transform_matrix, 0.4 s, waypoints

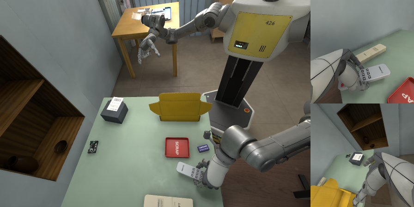R 452 -462 232, 60 63 -49, 56 -77 -30, 74, tips 9 -10 133, 17 112 134, 7 47 81, -11 43 72. L 838 23 64, 10 -39 -91, -96 -27 1, 25, tips 13 -19 134, 17 -73 135, 7 -48 67, -11 -46 60. Base. Camera 974 18 715, -44 -43 -79, -55 82 -14
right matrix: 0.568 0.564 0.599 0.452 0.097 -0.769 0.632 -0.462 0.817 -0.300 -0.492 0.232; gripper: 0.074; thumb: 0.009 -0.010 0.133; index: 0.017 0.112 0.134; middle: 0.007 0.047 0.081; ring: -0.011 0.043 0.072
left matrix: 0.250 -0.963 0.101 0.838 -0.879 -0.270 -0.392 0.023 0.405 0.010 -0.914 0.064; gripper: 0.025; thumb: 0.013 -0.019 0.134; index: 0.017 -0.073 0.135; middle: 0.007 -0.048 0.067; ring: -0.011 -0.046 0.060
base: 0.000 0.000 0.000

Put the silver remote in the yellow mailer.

right matrix: 0.567 0.564 0.600 0.452 0.098 -0.770 0.631 -0.462 0.818 -0.299 -0.492 0.236; middle: 0.006 0.047 0.081
left matrix: 0.254 -0.962 0.096 0.838 -0.878 -0.272 -0.394 0.023 0.405 0.016 -0.914 0.068; gripper: 0.010; thumb: 0.014 -0.041 0.130; index: 0.019 -0.053 0.129; middle: 0.007 -0.048 0.068; ring: -0.011 -0.045 0.061
